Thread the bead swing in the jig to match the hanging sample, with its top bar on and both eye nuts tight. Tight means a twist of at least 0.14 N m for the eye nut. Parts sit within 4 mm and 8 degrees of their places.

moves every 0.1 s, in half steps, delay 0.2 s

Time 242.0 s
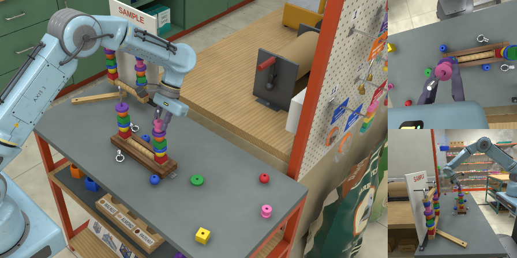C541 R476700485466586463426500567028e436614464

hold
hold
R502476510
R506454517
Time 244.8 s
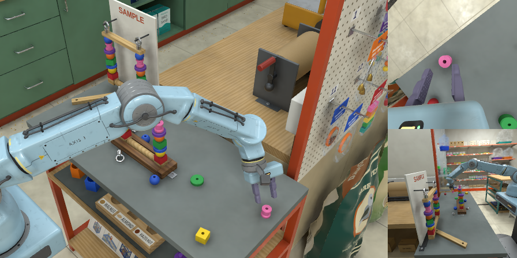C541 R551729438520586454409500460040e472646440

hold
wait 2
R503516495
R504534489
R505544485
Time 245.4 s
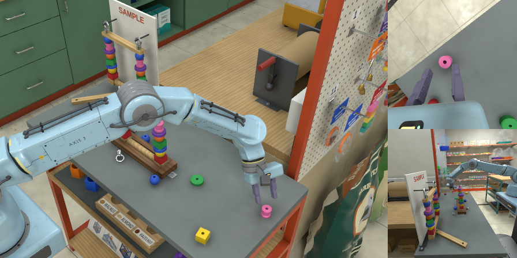C541 R551730438521586454409500460040e472647440

R505542487
R506532490
R507520494
R506508499
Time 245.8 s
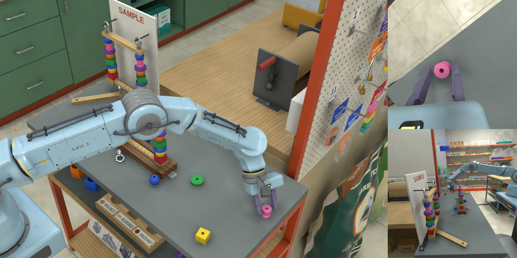C541 R552739435520586454408500460040e474653439

hold
hold
hold
hold
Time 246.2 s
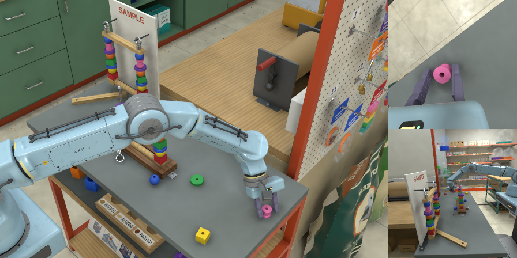C541 R553740435520586454408500460040e475655439

R500500500500500500460
hold
hold
hold
hold
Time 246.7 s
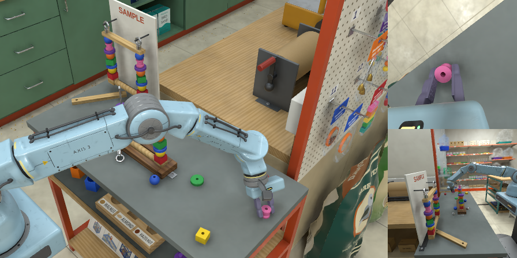C541 R553740435520586454408500460025e475655439

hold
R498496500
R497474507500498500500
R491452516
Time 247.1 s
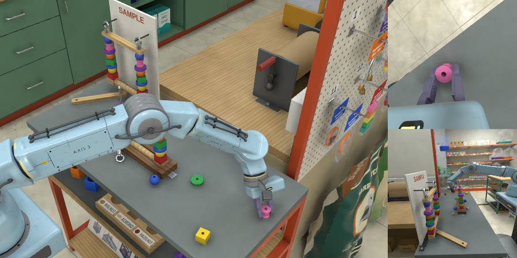C541 R553740435520586454408500460025e475654439

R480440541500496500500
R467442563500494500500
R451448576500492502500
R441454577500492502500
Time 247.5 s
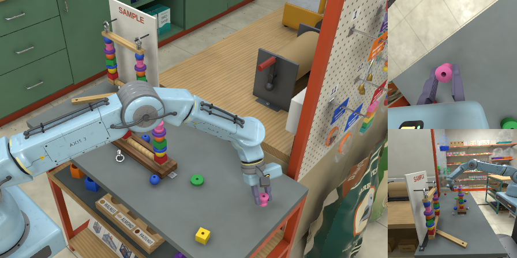C541 R549728443522587455410500457026e470644443

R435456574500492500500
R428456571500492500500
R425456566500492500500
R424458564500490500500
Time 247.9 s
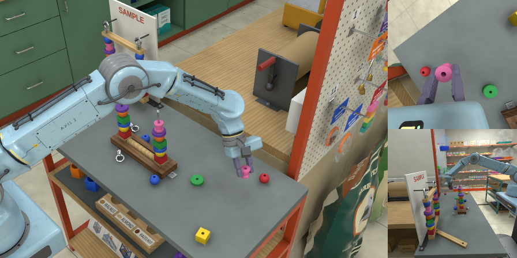C541 R535718459525587457413500451025e459630452

R422456564500490500500
R422456563498492502500
R422456563498492502500
R419456561500492500500
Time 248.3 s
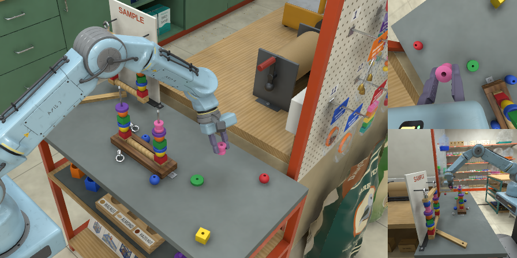C541 R518709473528587458417500445025e447619457

R419454559500492500500
R419456559500492500500
R419458561500492500500
R419456559500492500500
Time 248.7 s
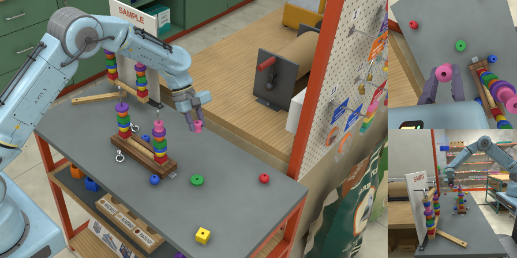C541 R500699486530587460420500440025e434609461

R418456555500492502500
R416456556500492502500
R416456554500490500500
R413456552500490500500
